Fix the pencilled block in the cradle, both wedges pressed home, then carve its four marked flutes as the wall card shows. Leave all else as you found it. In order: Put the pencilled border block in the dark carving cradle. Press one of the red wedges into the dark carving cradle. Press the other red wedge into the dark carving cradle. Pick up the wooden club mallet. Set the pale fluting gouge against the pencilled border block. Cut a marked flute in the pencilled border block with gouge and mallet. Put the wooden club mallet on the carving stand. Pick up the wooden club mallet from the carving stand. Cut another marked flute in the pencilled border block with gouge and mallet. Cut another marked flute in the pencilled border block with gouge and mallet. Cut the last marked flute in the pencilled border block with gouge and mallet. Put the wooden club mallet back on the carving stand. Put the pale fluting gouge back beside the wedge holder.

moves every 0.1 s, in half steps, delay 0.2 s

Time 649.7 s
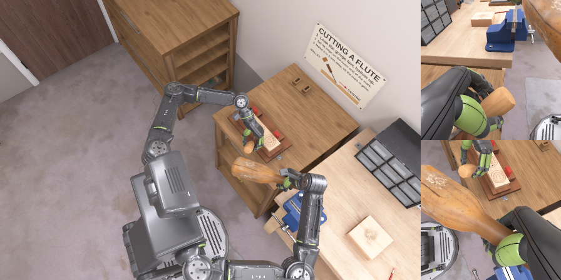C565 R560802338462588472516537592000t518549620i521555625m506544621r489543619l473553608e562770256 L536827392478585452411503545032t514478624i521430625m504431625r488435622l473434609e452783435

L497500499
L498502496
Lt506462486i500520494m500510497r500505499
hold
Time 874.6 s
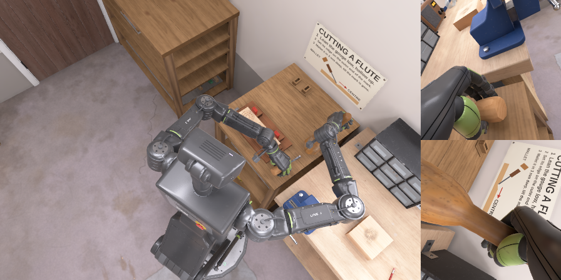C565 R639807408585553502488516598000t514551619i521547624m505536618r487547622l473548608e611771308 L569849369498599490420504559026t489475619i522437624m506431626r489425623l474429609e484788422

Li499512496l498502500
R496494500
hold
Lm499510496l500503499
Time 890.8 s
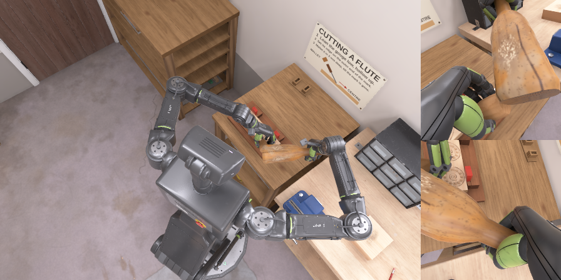C565 R598815369488592463502538593000t515546620i521548625m505544622r488547622l473549609e613768291 L553827391505590456402497483031t502478623i522433625m505431625r488430622l473433609e455775435

R499482485i496470482 Lt510461486i498519494m499510497r500504499
Rt508536475i496469481 Lt507461485
Lt506462486
R496496500500500504500i496470482
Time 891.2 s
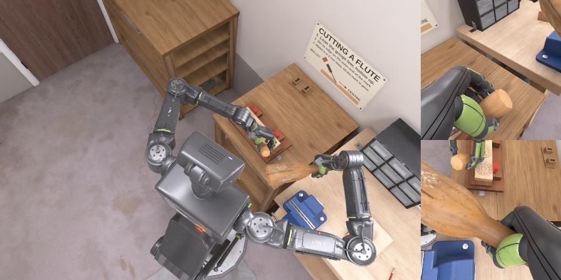C565 R599804351488590458484540590000t514547620i522549625m504544622r488547622l473548608e611765276 L553826388505590457402497483032t507478624i521431625m504430625r487432622l473433609e456774435

Lt506462486m501511496
R496492493
Lt506463487i500520493
hold
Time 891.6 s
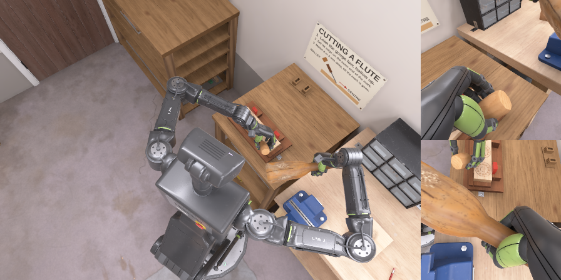C565 R599805352488590457484540590000t514547620i521549625m504544622r488547622l473548608e611765276 L553827389505590457402497483032t503477623i520431625m504430626r487430622l473433609e456774435

L496498502
hold
L496496497
Lt508464488
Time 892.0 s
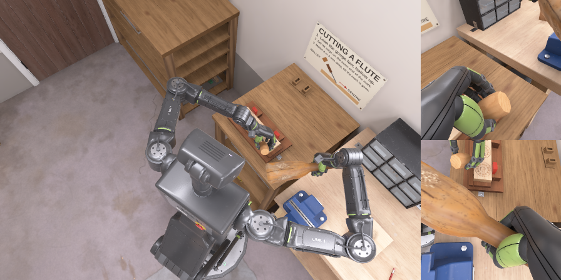C565 R599805352488590457484540590000t514547620i521549625m504544622r488547622l473548608e611765276 L553827389505590457402497483031t501477622i521432625m505430626r487429622l473433609e456774435

hold
L497496499501498502500i499517495
L501490497498494505500
L504488498498490508500
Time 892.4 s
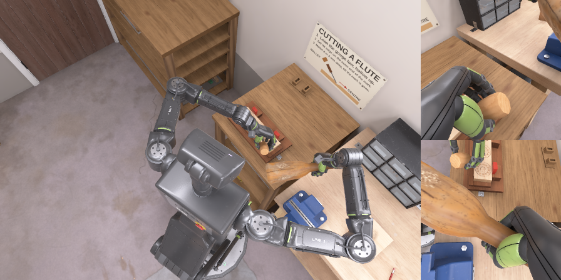C565 R599804352488590458484540590000t514547620i521549625m504544622r488547622l473548608e611765276 L553827389505590457402497482030t499477622i521433624m505430626r487428622l473433609e456774435

L505490497499488510500
L504494498499488510500
Rt508536476i496469481 L504494498499490510500
L504498498499490510500
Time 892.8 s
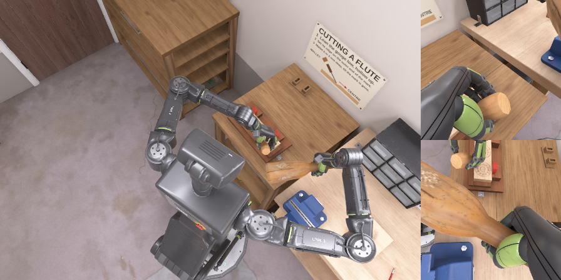C565 R599805352488590458484540590000t514547620i521549625m504544622r488547622l473548608e611765276 L554825388502590456404490475030t499477622i522433625m505430626r487428622l473433609e459772435

L501502497
L496506497
hold
hold
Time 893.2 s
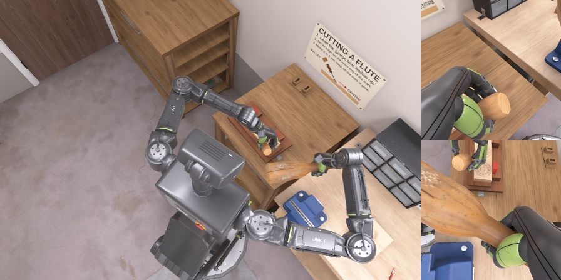C565 R599805352488590458484540590000t514547620i521549625m504544622r488547622l473548608e611765276 L555826388500589455406485470030t499477622i522433625m505430626r487428622l473433609e462771434

hold
hold
hold
L498496501
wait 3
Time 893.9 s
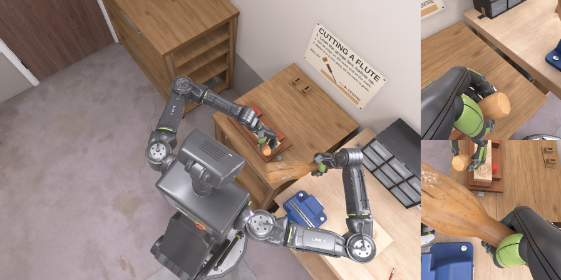C565 R599805352488590458484540590000t514547620i521549625m504544622r488547622l473548608e611765276 L555826388500589455406485470030t499477622i522433625m505430626r487428622l473433609e462771434

R507492508501494506500 L496494502
R518492517501488506500 L496490502
R519492519501488506500 L496494502
R515492515500490504500 L496502502
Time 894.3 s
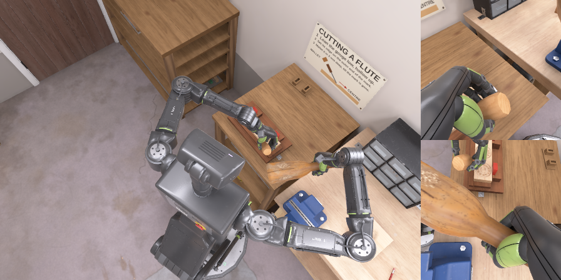C565 R600804353488590457481540590000t514547620i521549625m504544622r488547622l473548608e611765277 L555825388500589455406485470030t499477622i522433625m505430626r487428622l473433609e462771434

R507492508 L496504500
hold
Rt508535476i496468480
hold
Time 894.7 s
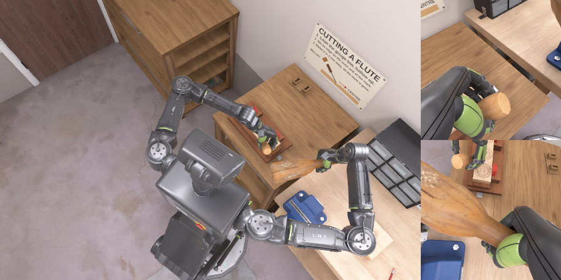C565 R604804356490590457476540588000t514547620i521549625m504544622r488547622l473548608e612765281 L555826389500589455406485470030t499477622i522433625m505430626r487428622l473433609e461771434

hold
hold
R496494502
R497494506
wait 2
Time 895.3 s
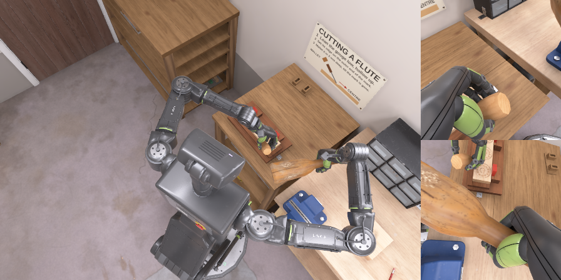C565 R603804356490590457476540588000t514547620i521549625m504544622r488547622l473548608e612765282 L555826389500589455406485470030t499477622i522433625m505430626r487428622l473433609e461771434

R497494499
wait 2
R498480479498492508500 L497498499
R500458445493480513500
R497484490498496505500 L496498497t509464488i499517494m500512495r501507498
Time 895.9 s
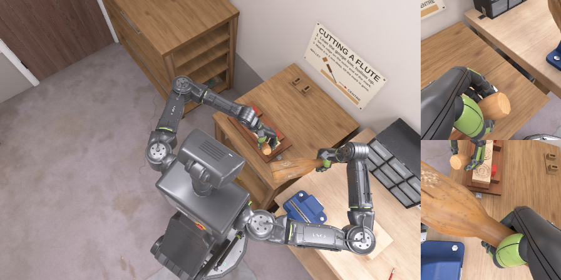C565 R604804357490590457476540588000t514547620i521549625m504544622r488547622l473548608e612765282 L555826389500589455406485470030t499477622i522433625m505430626r487428622l473433609e461771434

R487550589509532491500
R480598665514558479500t509535477 L497500499
R476612688518564474500e501528620
R487540577509526491500i496468479e500508546
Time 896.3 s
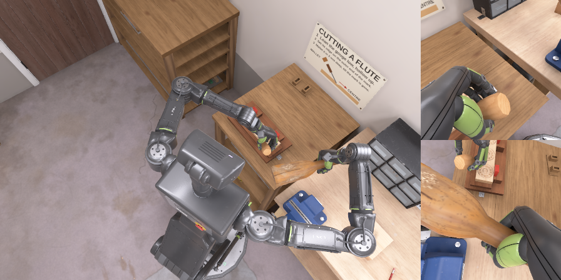C565 R603805358490590458478540589000t514547620i521549625m504544622r488547622l473548608e612766284 L555826388500590455406485470030t497477622i522434625m505430625r488428622l473433609e462772434

R503430405494470519500t510537475i496471481e500478432 Lt515465489i499514495r500507498l500502500e506500499
R516386328489450526500t509539473i497476485 Lt525463490m499510497r500507498l500502500
R506422381494466519500t508536475 L497492486500500500500
R500468462i496470482 L498494496t519462488i498515495r500505499l500502500
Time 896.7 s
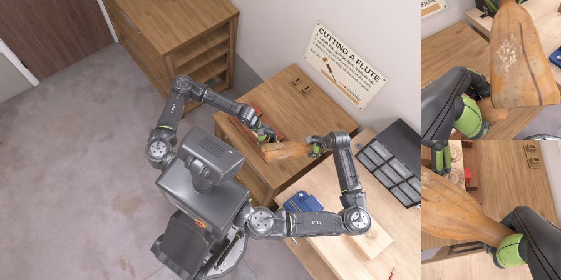C565 R602813372490591461492539592000t514548620i522548625m504544622r488547622l473548609e613767291 L555827390500589455406485470028t493477621i522436624m505431625r488427622l473432609e462771434

Lt512462487i498519494r500503500
R496496514
Lt508463486m501511496
hold
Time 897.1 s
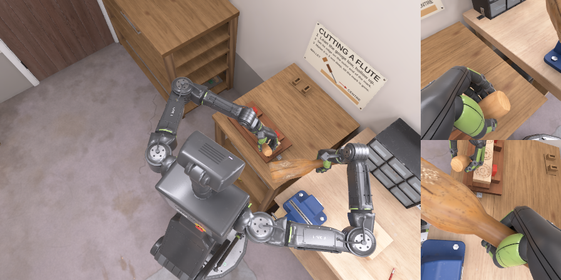C565 R603804356491590457476540588000t514548620i522549625m504544622r488547622l473548608e612765283 L555826388500589455406485471032t502477623i522431625m504430625r488429622l473434609e462772434

Lt508464487r501504499l500499500
hold
R495494496 L496496497
R495494496 L496496497t510466489m500512496l501502500
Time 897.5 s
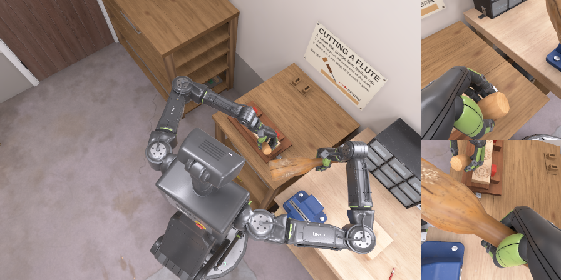C565 R603804357491590456476540588000t514548620i522549625m504544622r488547622l473548608e612765282 L555826388500589455406485470030t497476622i522433625m505429626r488427622l473434609e462772434

R495492496
R496492497 L496498497
Rt508535477i496469481
L496498497t510466489i499517494
